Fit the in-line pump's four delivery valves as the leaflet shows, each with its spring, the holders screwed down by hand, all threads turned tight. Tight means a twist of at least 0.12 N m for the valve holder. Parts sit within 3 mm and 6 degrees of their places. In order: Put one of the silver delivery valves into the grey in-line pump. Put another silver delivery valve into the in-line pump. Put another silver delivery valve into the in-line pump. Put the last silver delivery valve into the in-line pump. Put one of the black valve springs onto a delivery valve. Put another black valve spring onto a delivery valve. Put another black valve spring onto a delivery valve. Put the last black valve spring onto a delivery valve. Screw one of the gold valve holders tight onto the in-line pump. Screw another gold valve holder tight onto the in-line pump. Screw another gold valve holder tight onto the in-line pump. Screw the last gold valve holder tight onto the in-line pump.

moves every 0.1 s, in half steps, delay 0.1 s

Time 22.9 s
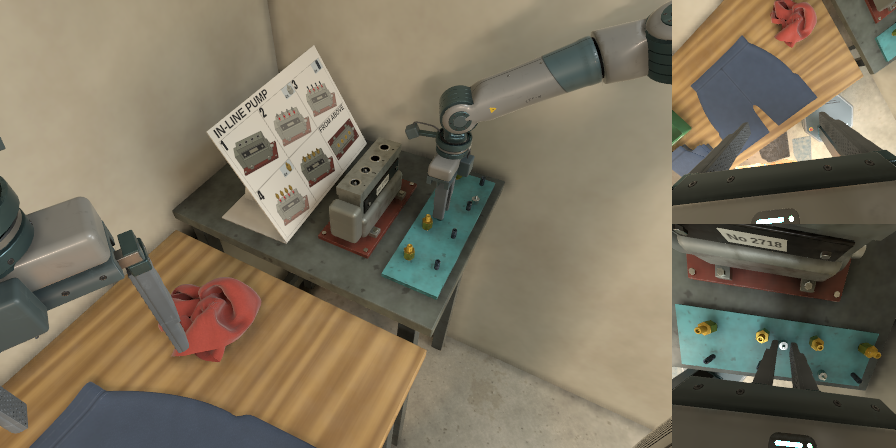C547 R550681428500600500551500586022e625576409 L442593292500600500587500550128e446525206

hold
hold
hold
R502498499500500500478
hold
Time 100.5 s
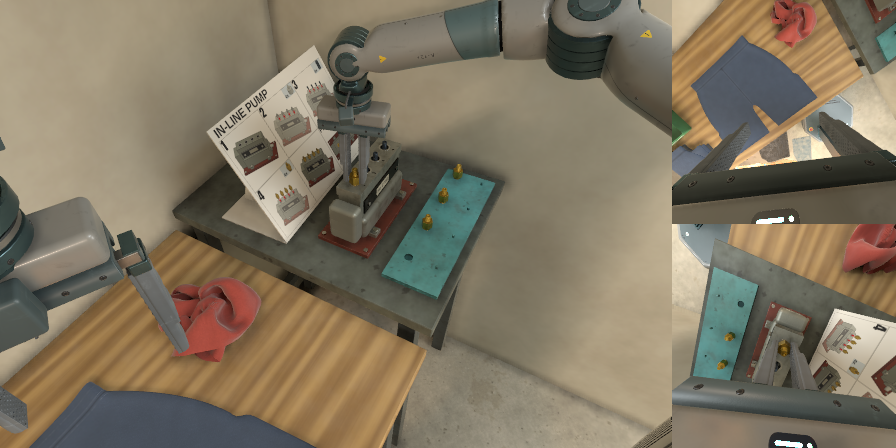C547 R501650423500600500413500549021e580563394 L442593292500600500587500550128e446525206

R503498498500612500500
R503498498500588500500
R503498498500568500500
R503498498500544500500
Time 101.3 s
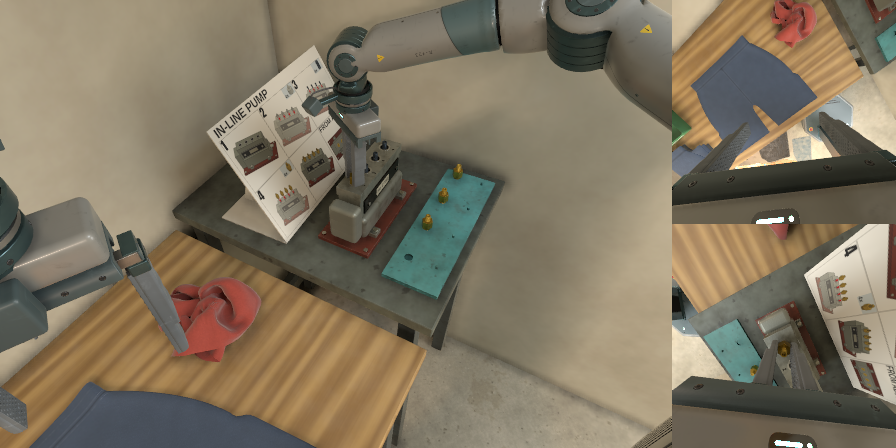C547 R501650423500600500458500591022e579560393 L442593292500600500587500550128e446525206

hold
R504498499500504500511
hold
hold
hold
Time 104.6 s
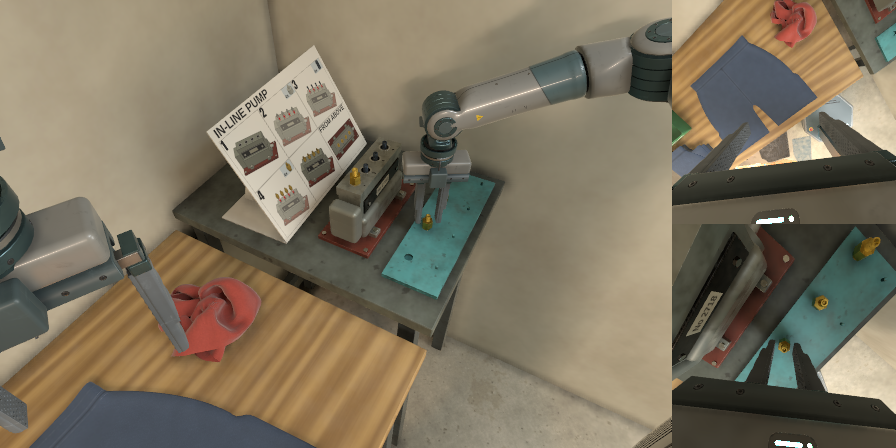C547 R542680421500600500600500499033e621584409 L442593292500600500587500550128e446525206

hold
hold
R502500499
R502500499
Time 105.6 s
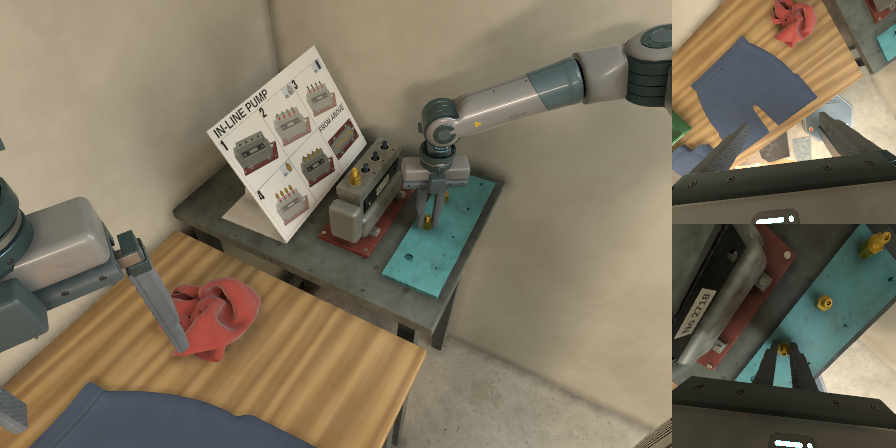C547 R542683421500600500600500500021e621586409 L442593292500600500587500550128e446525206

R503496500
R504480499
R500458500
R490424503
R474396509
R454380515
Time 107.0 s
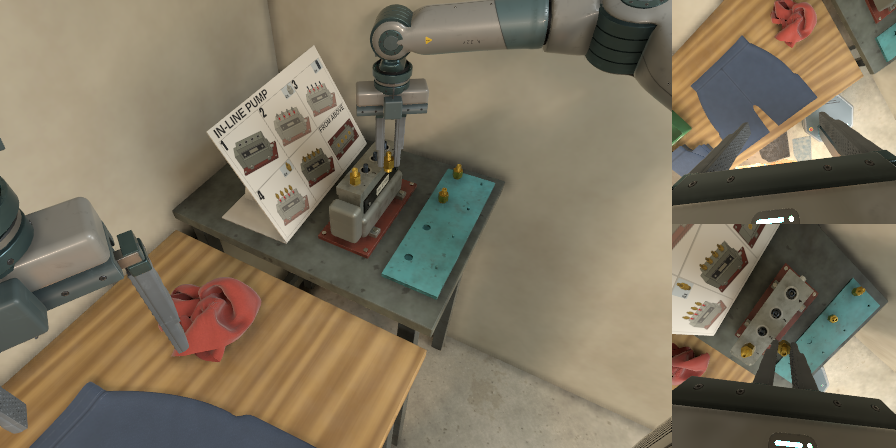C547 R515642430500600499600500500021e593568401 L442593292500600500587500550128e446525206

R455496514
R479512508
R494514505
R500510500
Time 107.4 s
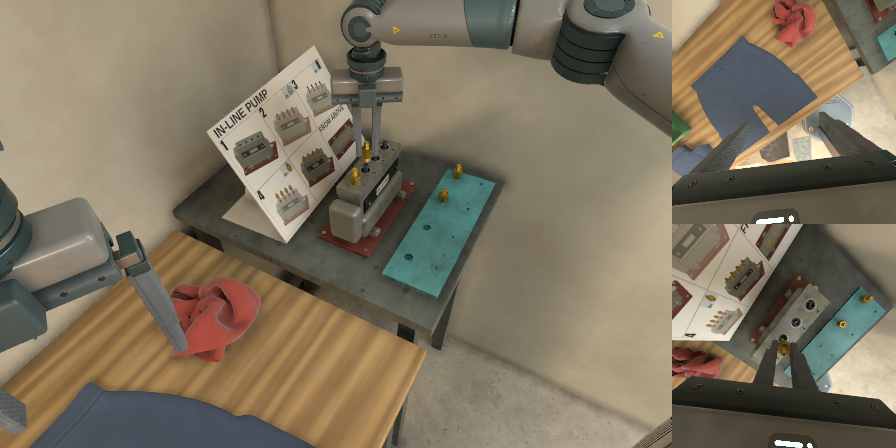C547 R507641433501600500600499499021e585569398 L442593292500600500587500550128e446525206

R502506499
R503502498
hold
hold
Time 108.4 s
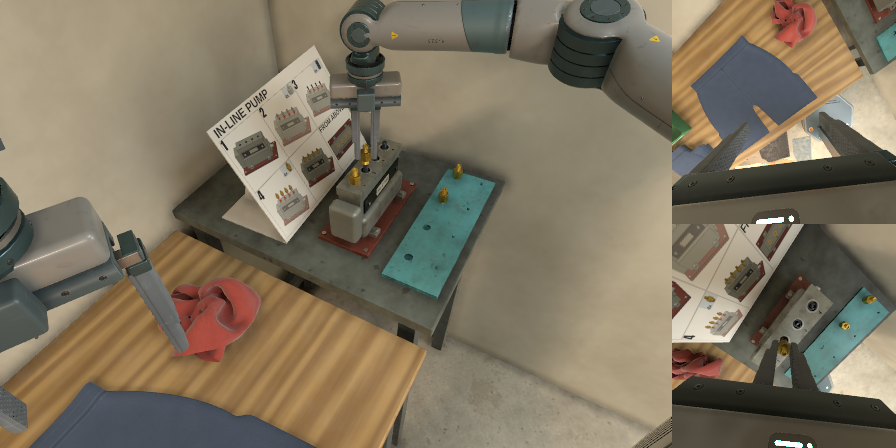C547 R507642433500600500600500499021e585570398 L442593292500600500587500550128e446525206

R503526500
R503524500
R502520499
R503514498
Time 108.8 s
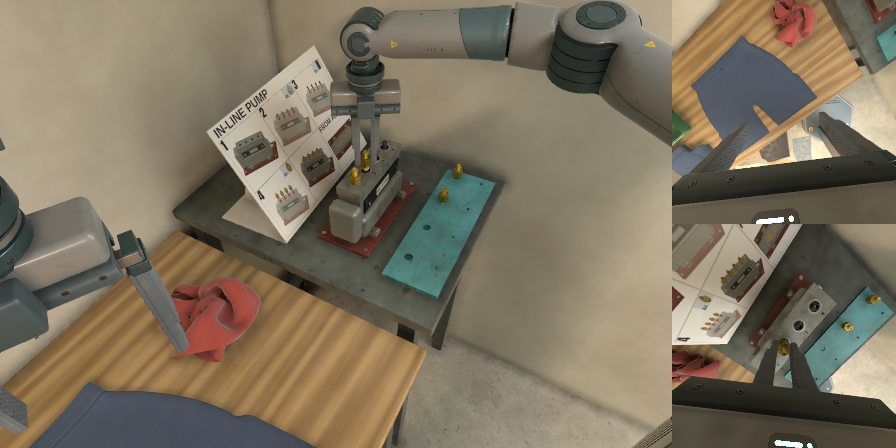C547 R507647433500600500600500499021e585572399 L442593292500600500587500550128e446525206

R503508498
hold
R503500498
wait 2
R503500498498548501500
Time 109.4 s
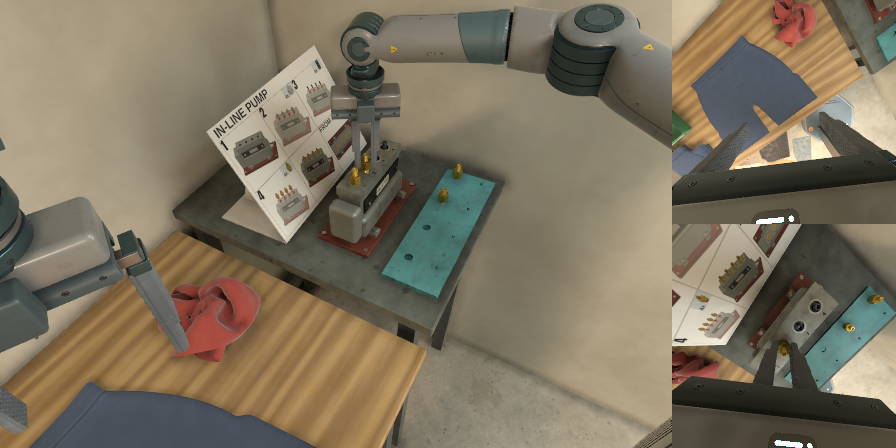C547 R507648433500600500600500499021e585573399 L442593292500600500587500550128e446525206

R503500498498594501500
R503500498500632500500
R503500498501648502500
R503500498501654502500e492490496
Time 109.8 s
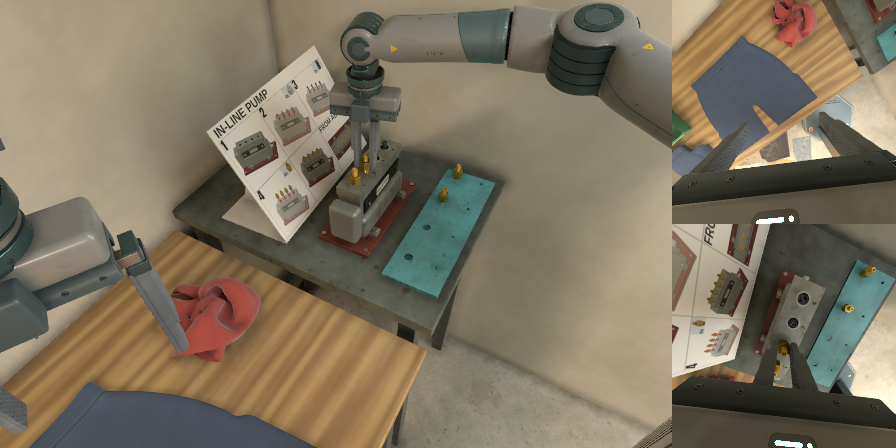C547 R507648433500600500592500462021e585573399 L442593292500600500587500550128e446525206

R503500498501656502500
R503500498501656502500
R503500498501656502500
R503500498500656500500
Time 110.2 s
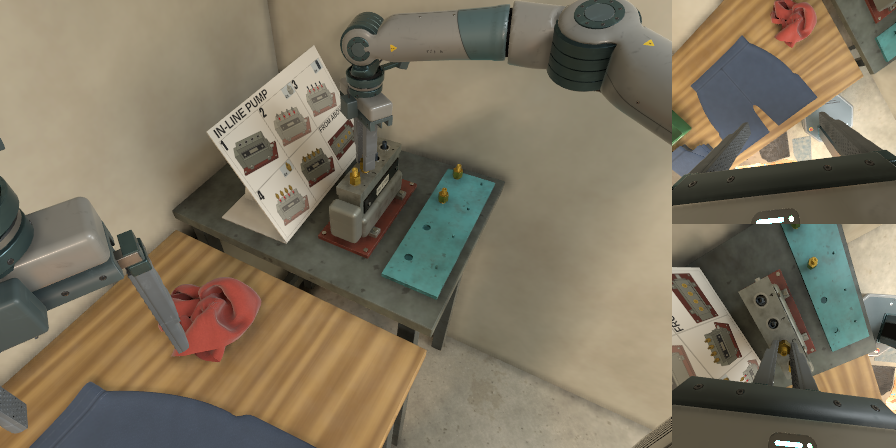C547 R507648433500600500522500402021e585570398 L442593292500600500587500550128e446525206

R503500498500656500500
R503500498501656502500e491490494
R503500498501656502500
R503498498500656500500
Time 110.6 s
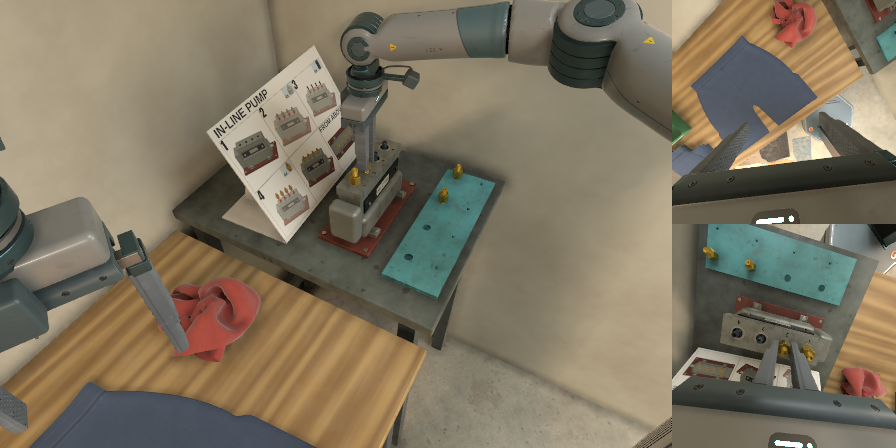C547 R507648433500600500441500419021e584568398 L442593292500600500587500550128e446525206

R503498498500656500500
R503498498500656500500
R503498498500656500500e487486490
R503498498500656500500
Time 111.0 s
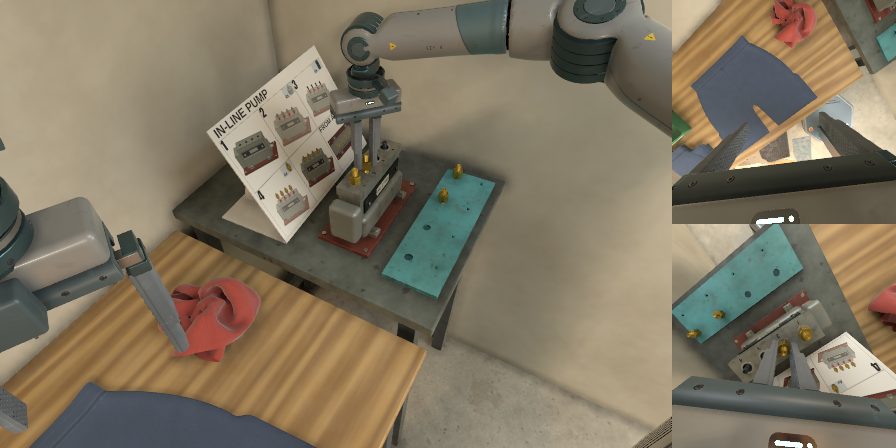C547 R507648433500600500400500492021e584566397 L442593292500600500587500550128e446525206

R503498498500656500500
R503498498500656500500
R503498498500656500500
R503498498500656500500
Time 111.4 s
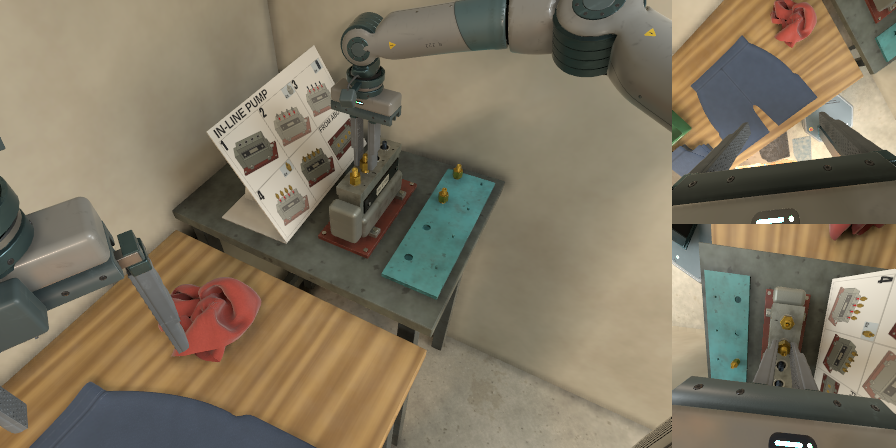C547 R507648433500600500428500570021e583563396 L442593292500600500587500550128e446525206

R503498498500648500500
R503498498500608500500
R503498498500562500510
hold
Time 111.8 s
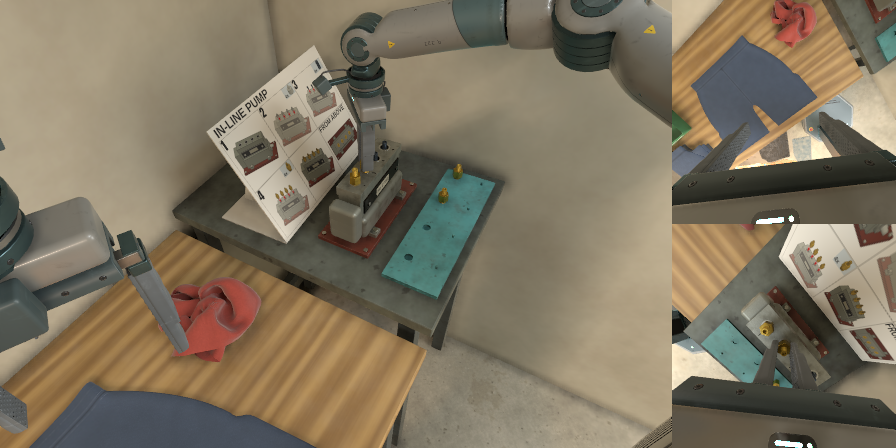C547 R507648433500600500493500600021e582561395 L442593292500600500587500550128e446525206

hold
hold
hold
hold
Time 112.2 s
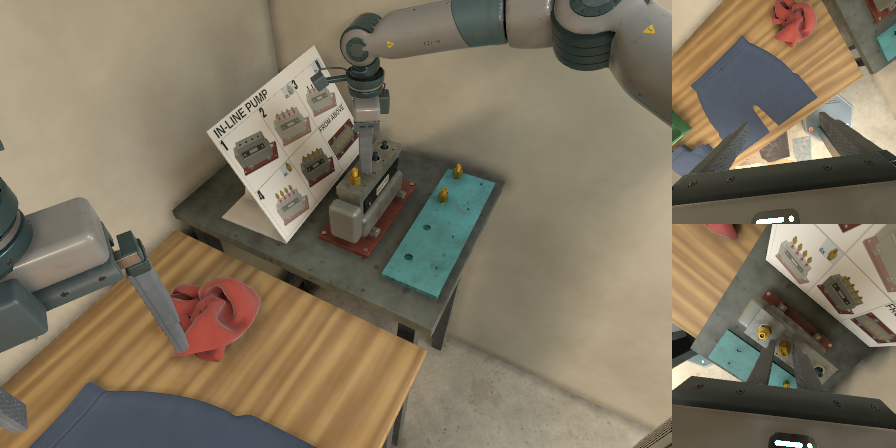C547 R507648433500600500500500600031e581561395 L442593292500600500587500550128e446525206

hold
hold
R504498499
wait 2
R504498499500452500500
R504498499500404500500
R504498499500366500500
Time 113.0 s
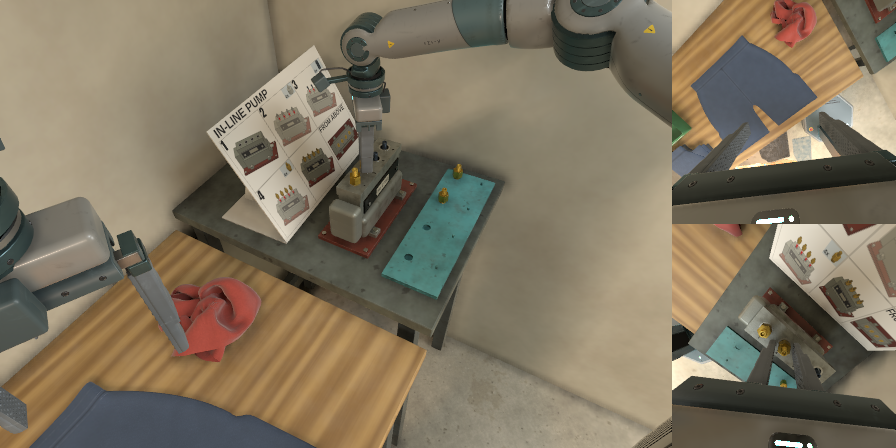C547 R507648433500600500480500598031e582562395 L442593292500600500587500550128e446525206

R504498499500350500500
R503498500500344500500e498518501
R502498499500342500500
R503498498500342500500
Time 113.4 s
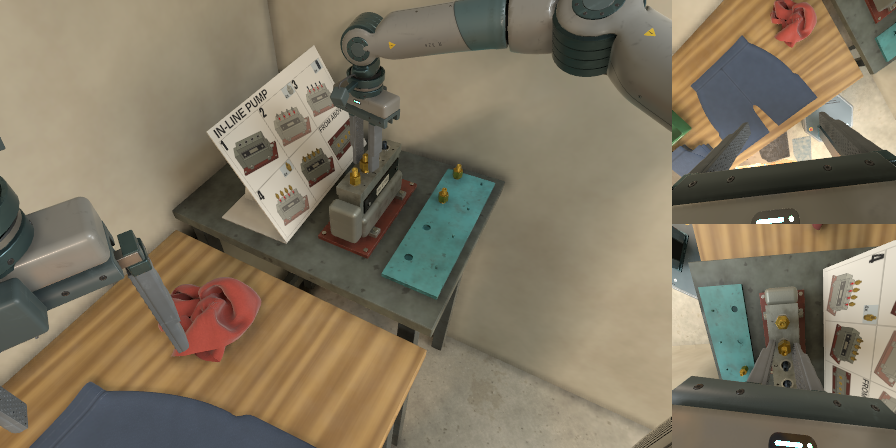C547 R507648433500600500420500560031e583564396 L442593292500600500587500550128e446525206

R503498498500340500500
R504498499500340500500
R504498499498340501500
R503498500498342501500
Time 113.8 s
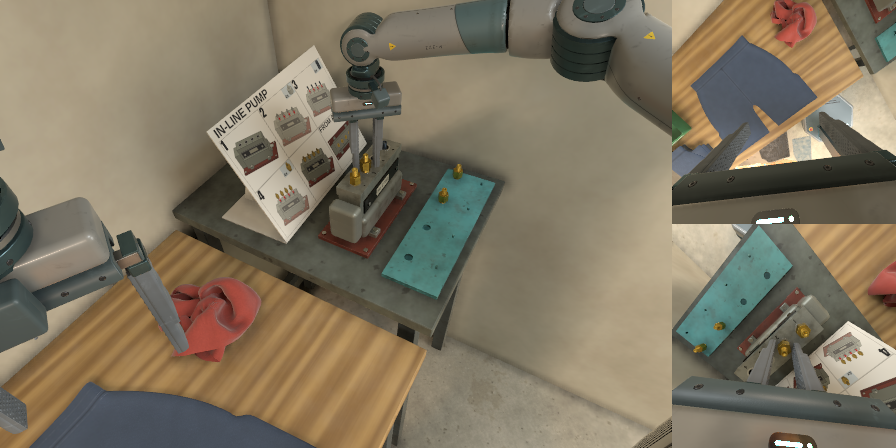C547 R507648433500600500406500466031e584567397 L442593292500600500587500550128e446525206

R503498498500342500500
R502498499501342502500
R503498498501340502500
R504498499500342500500
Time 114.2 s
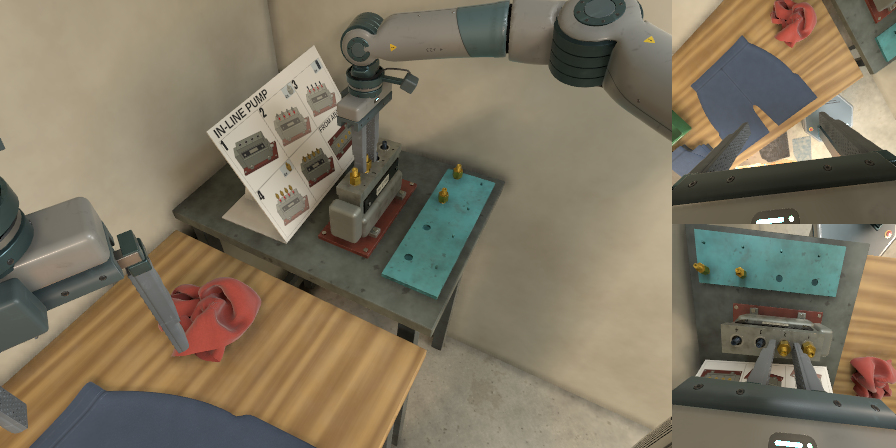C547 R507648433500600500465500406031e585569398 L442593292500600500587500550128e446525206

R504498499500346500500
R503498498500348500500e494512499
R504498499500348500500
R503498498500348500500
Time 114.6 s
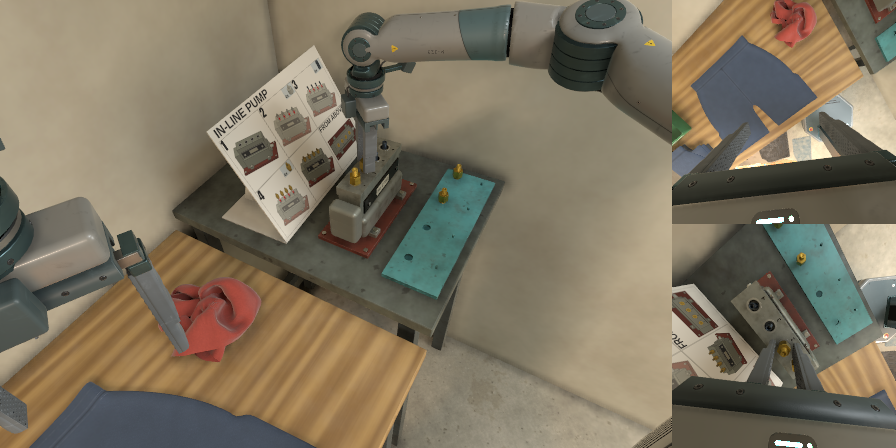C547 R507648433500600500547500411031e586571399 L442593292500600500587500550128e446525206

R503498498500348500500
R504498499500348500500
R504498499500348500500
R502498499500348500500
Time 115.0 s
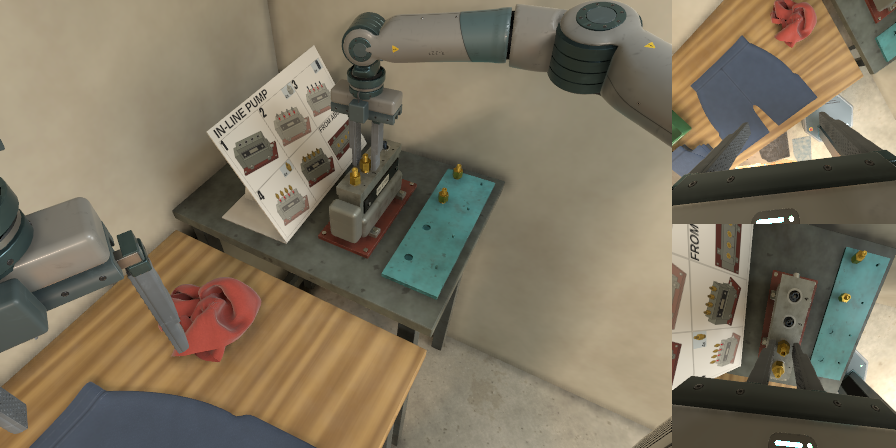C547 R507648433500600500597500475031e586573399 L442593292500600500587500550128e446525206

R502498499500348500500
R502498499500374500500
R503498498500418500500
R503498498500460500469
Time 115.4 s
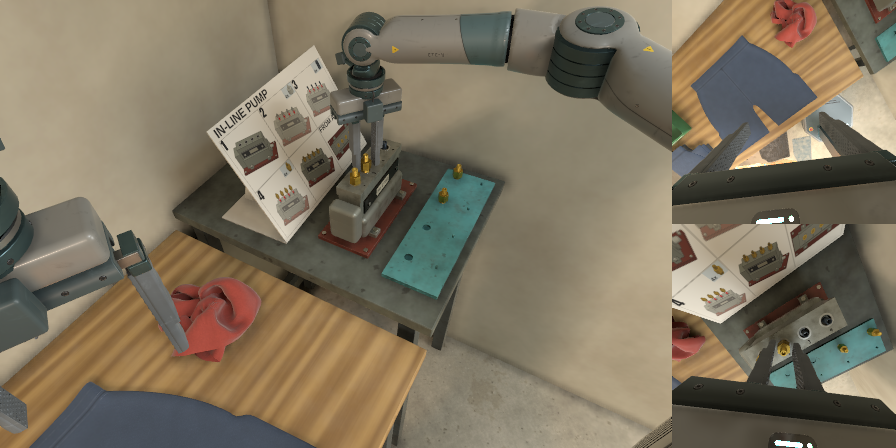C547 R507648433500600500590500544031e586575399 L442593292500600500587500550128e446525206

hold
hold
hold
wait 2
R504500499500546500500
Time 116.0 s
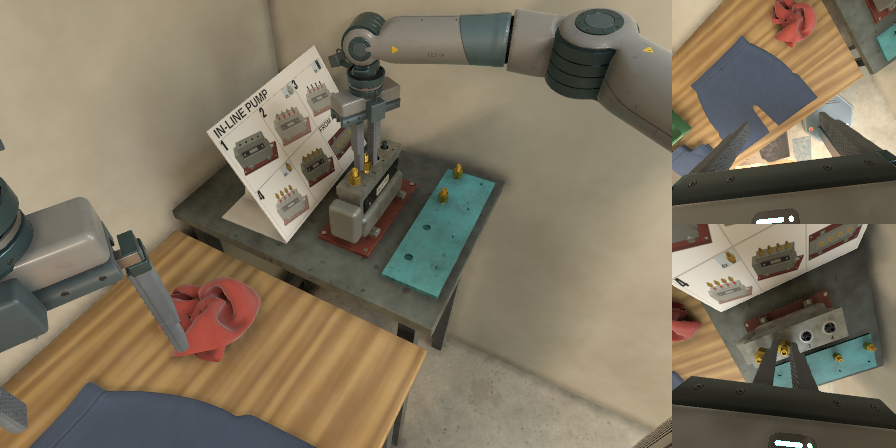C547 R507648433500600500587500550021e586575399 L442593292500600500587500550128e446525206

R504500499500592500500e491492494
R504500499500628500500
R504500499500642500500
R504500499500648500500
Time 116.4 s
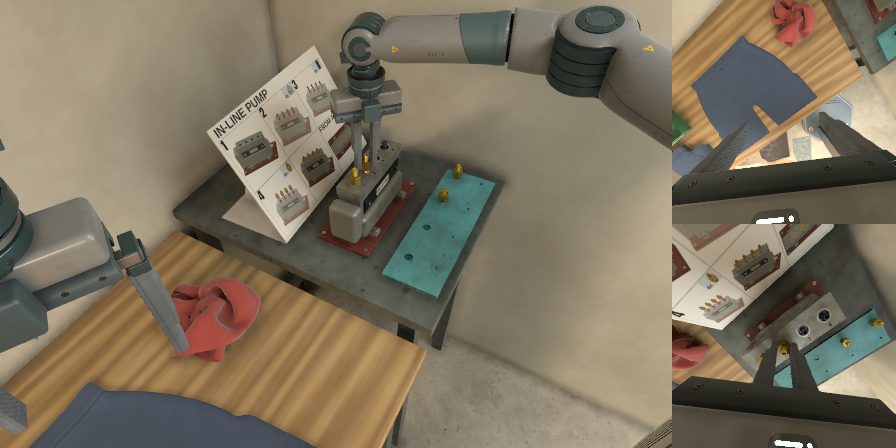C547 R507648433500600500600500505021e586573399 L442593292500600500587500550128e446525206

R504500499500650500500
R504500499500652500500
R504500499500652500500
R504500499500654500500
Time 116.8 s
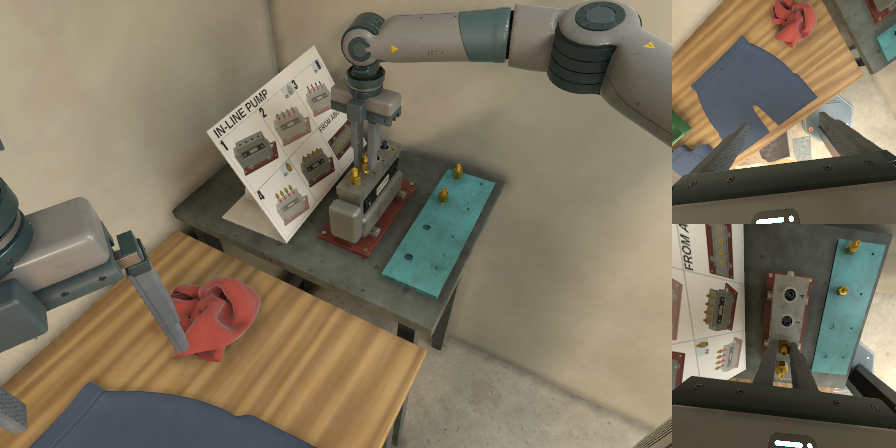C547 R507648433500600500579500438021e585572399 L442593292500600500587500550128e446525206

R504500499500656500500
R506500498500658500500e488490494
R506500498500658500500
R506500498500658500500
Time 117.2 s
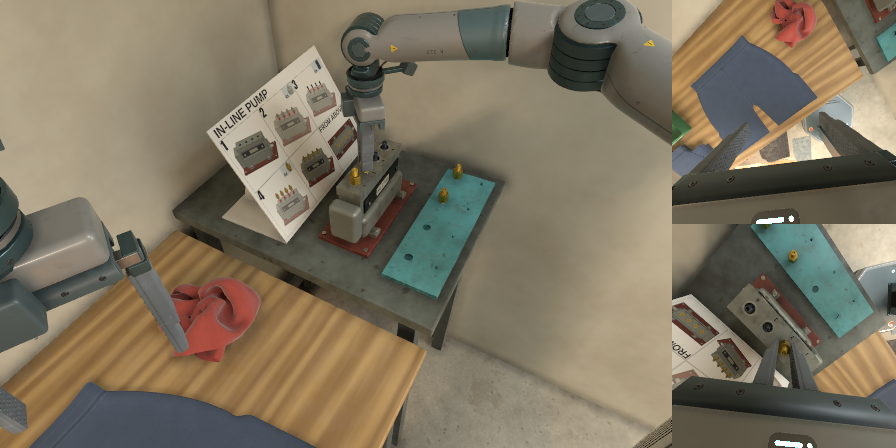C547 R507648433500600500494500400021e585570398 L442593292500600500587500550128e446525206

R506500498500658500500
R506500498500658500500
R506500498500660500500
R506500498500660500500
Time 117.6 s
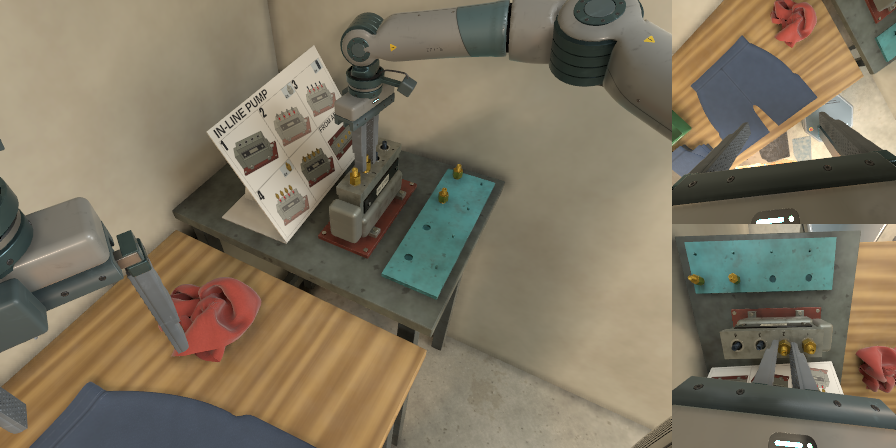C547 R507648433500600500420500439021e584568397 L442593292500600500587500550128e446525206

R506500498500660500500e486488491
R505500496500658500500
R505500496500658500500
R505500496500660500500
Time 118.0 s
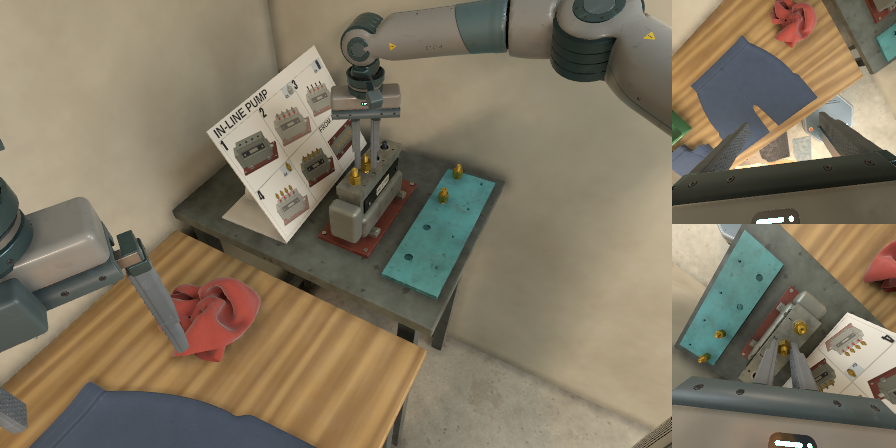C547 R507648433500600500401500512021e583566397 L442593292500600500587500550128e446525206

R503500498500660500500
R503500498500660500500
R503500498500658500500
R503500498500628500500
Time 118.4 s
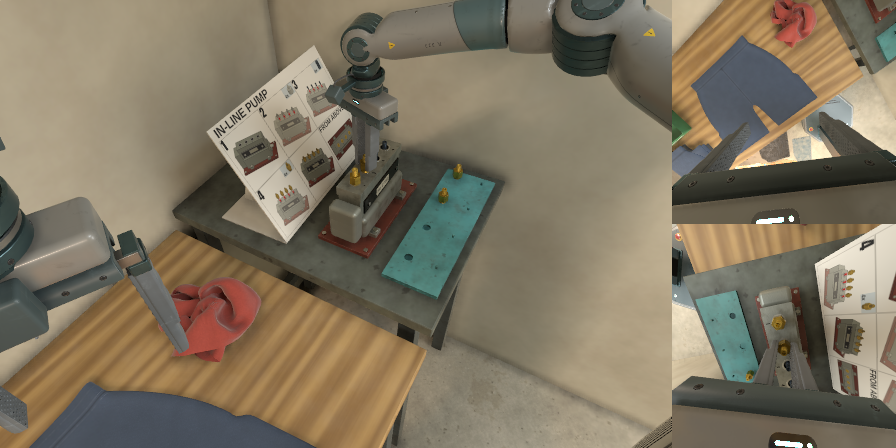C547 R507648433500600500455500589021e582563395 L442593292500600500587500550128e446525206

R503500498500582500510
hold
R504498499
hold
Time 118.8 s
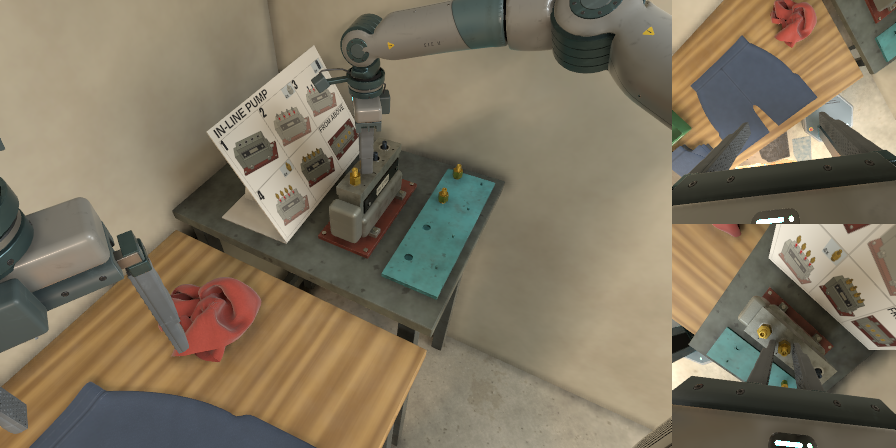C547 R507649433500600500499500600031e582562395 L442593292500600500587500550128e446525206

hold
hold
R502498499500492500500
R502498499500452500500
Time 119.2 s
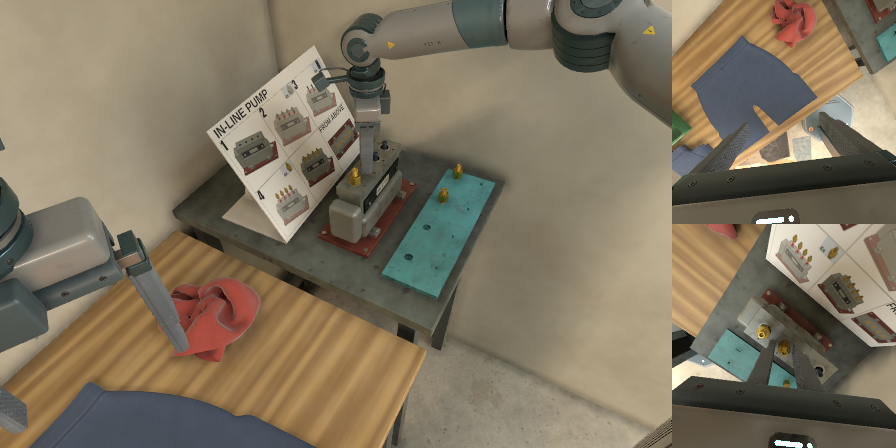C547 R507649433500600500499500600031e582562395 L442593292500600500587500550128e446525206

R503498498500404500500e498514501
R504498499501368502500
R504498499501352502500
R504498499500344500500
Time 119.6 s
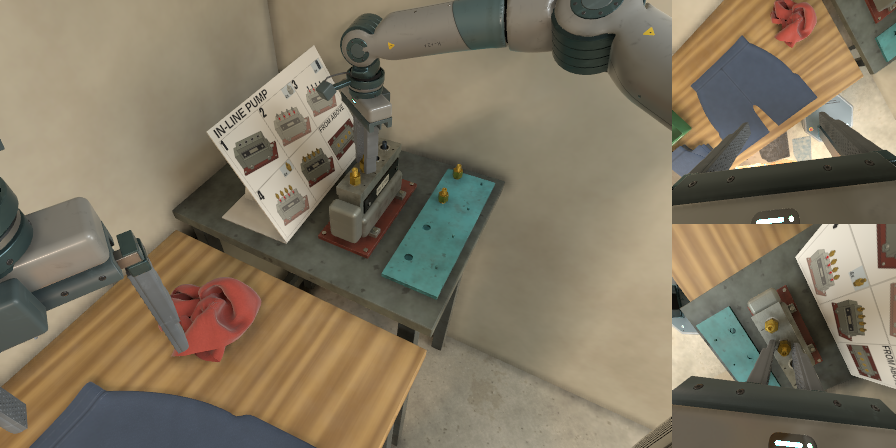C547 R507649433500600500443500582031e583563396 L442593292500600500587500550128e446525206

R504498499500342500500
R504498499500342500500
R503498500500342500500
R502498499500340500500
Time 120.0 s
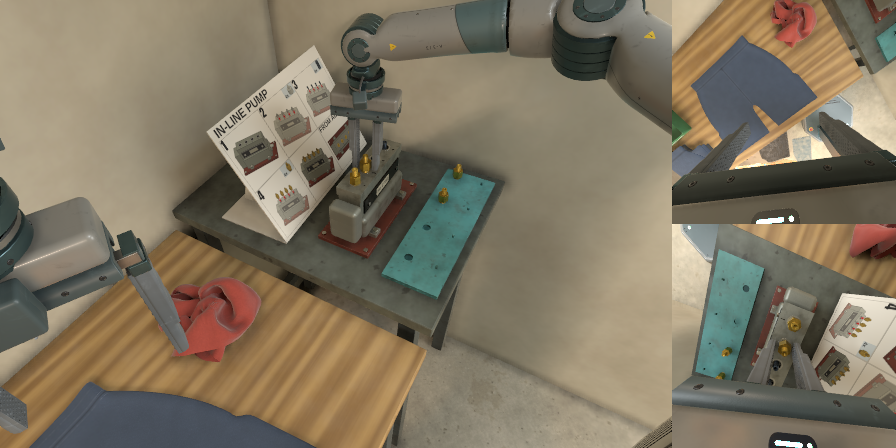C547 R507649433500600500402500520031e584566397 L442593292500600500587500550128e446525206

R502498499500340500500e497518500
R503498498500340500500
R504498499501342502500
R503498498500342500500
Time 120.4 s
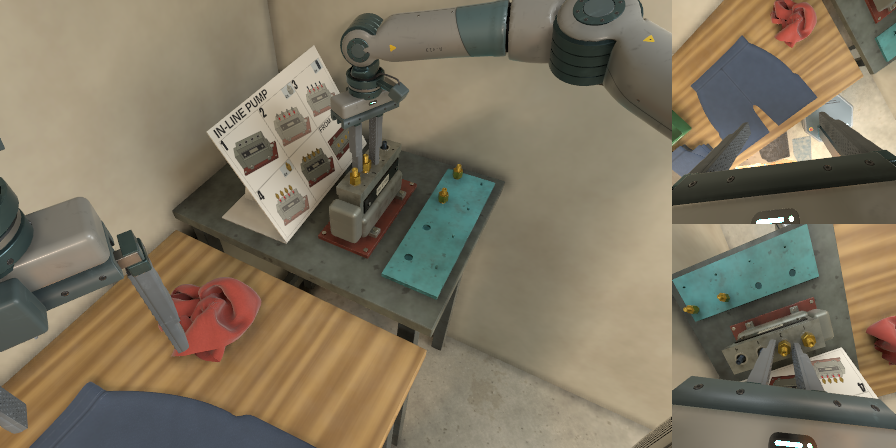C547 R507649433500600500422500438031e584568397 L442593292500600500587500550128e446525206

R504498499500342500500
R503498498500344500500
R504498499500346500500
R503498498500346500500
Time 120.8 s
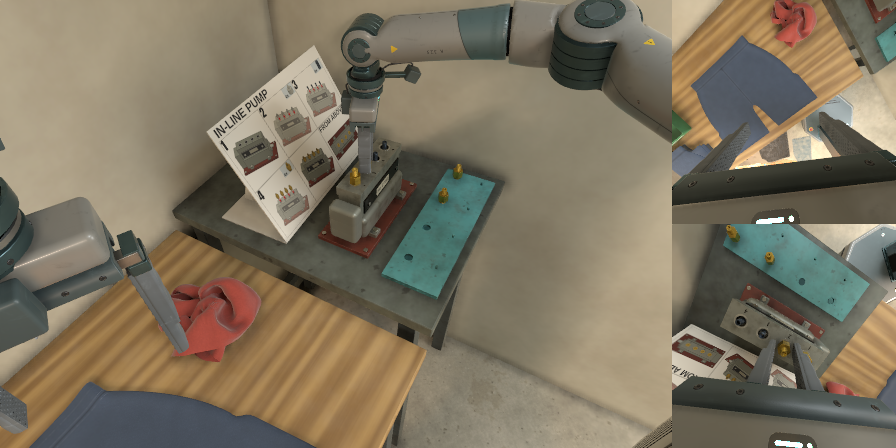C547 R507649433500600500496500400031e585570398 L442593292500600500587500550128e446525206

R504498499500348500500e492510499
R503498498500348500500
R504498499500348500500
R502498499500348500500
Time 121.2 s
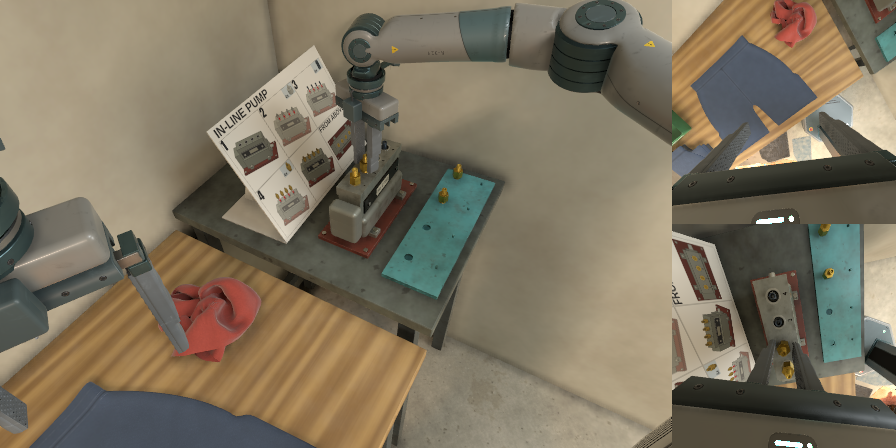C547 R507649433500600500579500438031e586572399 L442593292500600500587500550128e446525206

R504498499500348500500
R503498498500348500500
R504498499500348500500
R502498499500374500500
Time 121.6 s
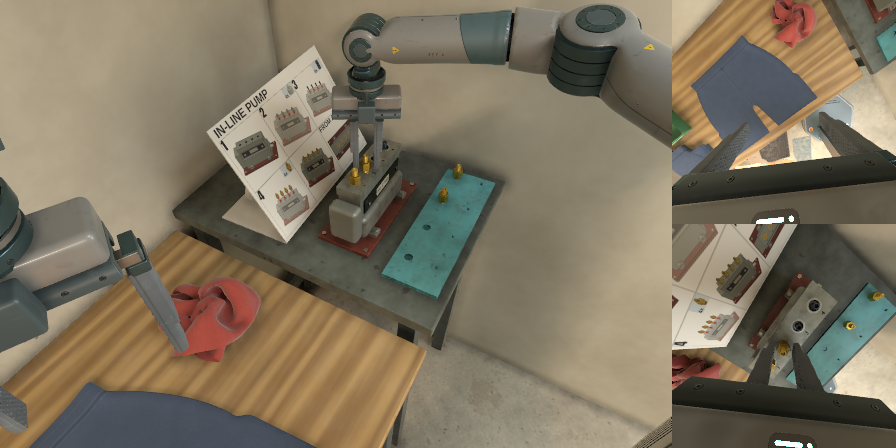C547 R507649433500600500599500517031e586574399 L442593292500600500587500550128e446525206

R503498500500418500500
R503498498500458500469
R503498498500484500500
hold
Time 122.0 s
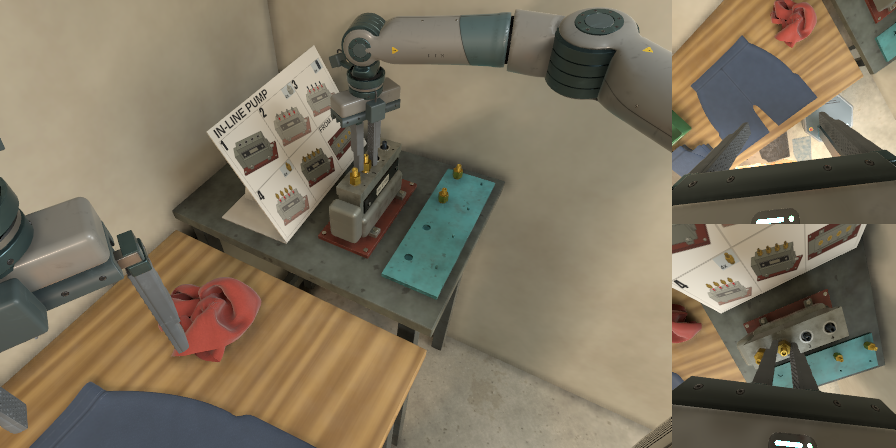C547 R507649433500600500587500550021e586575399 L442593292500600500587500550128e446525206

hold
hold
hold
R504498499500546500500
R504498499500592500500
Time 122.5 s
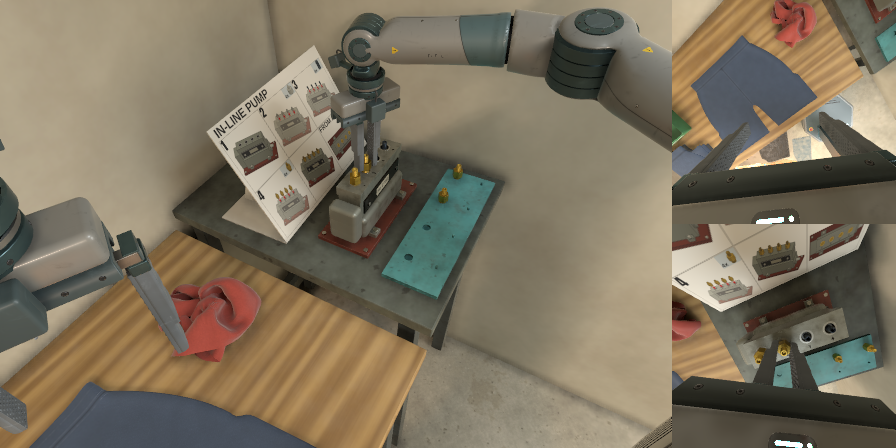C547 R507649433500600500587500550021e586575399 L442593292500600500587500550128e446525206

R504498499500630500500
R504498499500644500500e488490494
R504498499500648500500
R504498499500650500500
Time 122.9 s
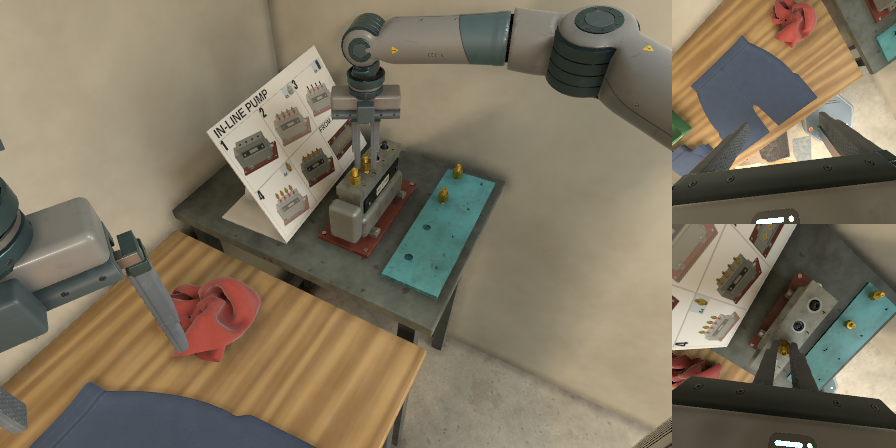C547 R507649433500600500597500475021e586573399 L442593292500600500587500550128e446525206

R504498499500652500500
R504498499500652500500
R504498499500652500500
R504498499500652500500
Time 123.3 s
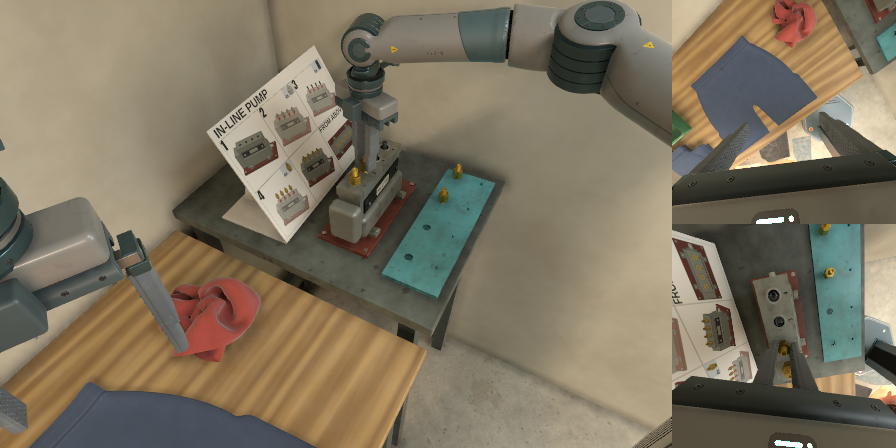C547 R507649433500600500547500412021e585572399 L442593292500600500587500550128e446525206

R504498499500654500500
R506498498500656500500e488490494
R506498498500658500500
R506498498500658500500
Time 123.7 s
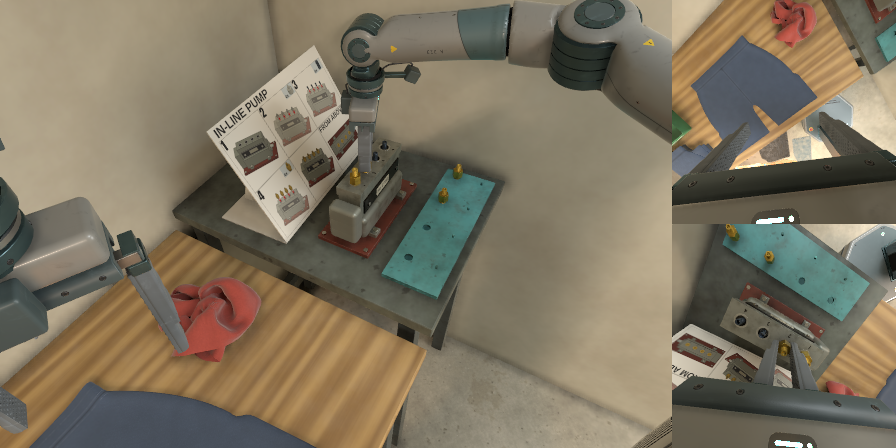C547 R507649433500600500465500406021e585570398 L442593292500600500587500550128e446525206

R506498498500658500500
R506498498500660500500
R506498498500660500500
R506498498500660500500e486488491
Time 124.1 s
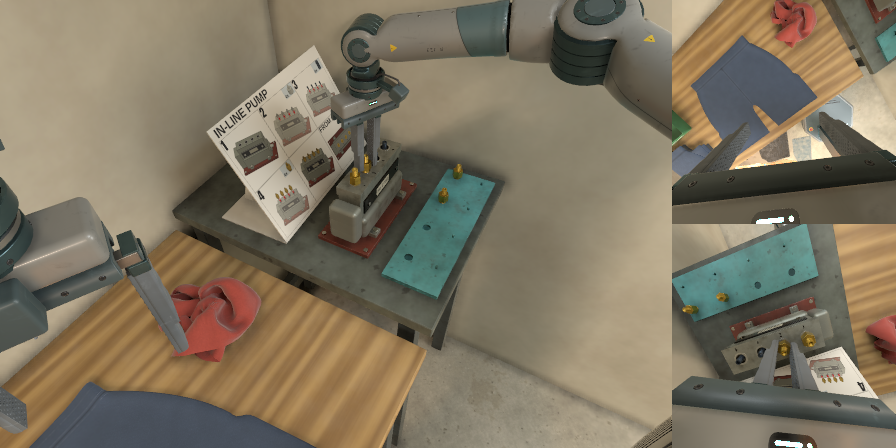C547 R507649433500600500406500467021e584568398 L442593292500600500587500550128e446525206

R504498499500660500500
R504498499500658500500
R503498498500658500500
R503498498500660500500
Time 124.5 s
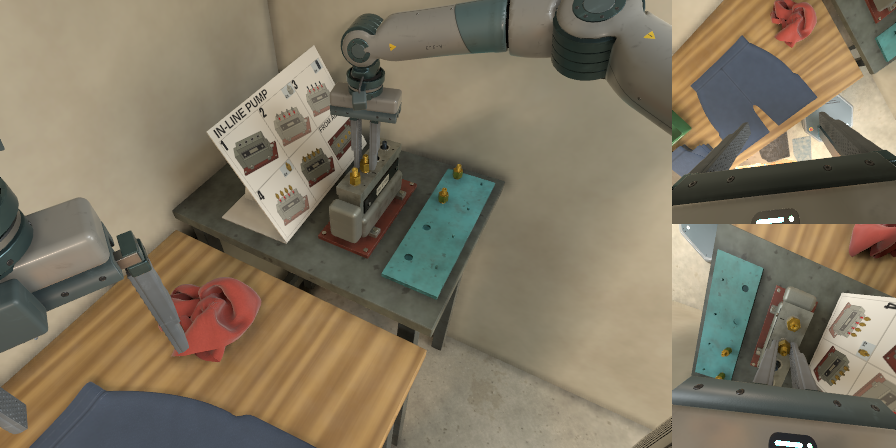C547 R507649433500600500414500551021e583565396 L442593292500600500587500550128e446525206

R504498499500660500500
R504498499500660500500
R504498499500634500500e484490489
R504498499500586500500
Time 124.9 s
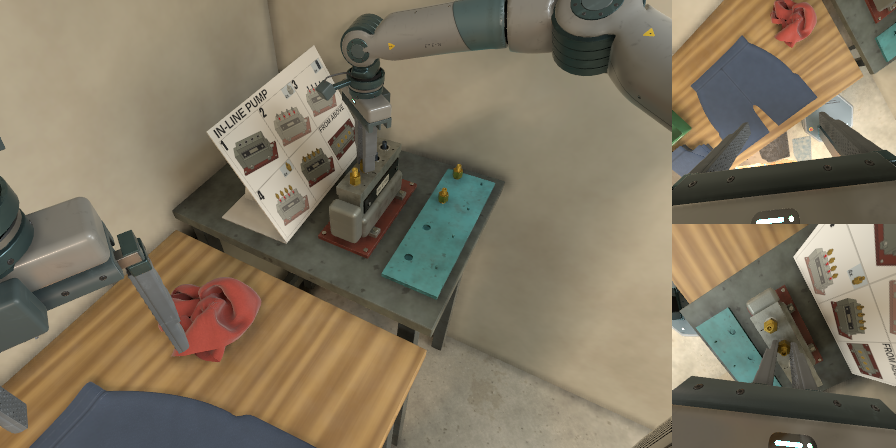C547 R507649433500600500473500596021e582563396 L442593292500600500587500550128e446525206

R504498499500544500510
hold
R503498498
hold
